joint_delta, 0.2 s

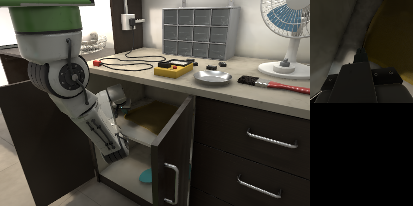R joints 5 22 -54 98 3 -75 24, 860 293 467, 55 30 -78, 48 -88 0, 2. Torso joints 77. Camera 49 -480 1018, 75 52 -41, 56 -83 -2

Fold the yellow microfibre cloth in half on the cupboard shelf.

R521473509566460464504499
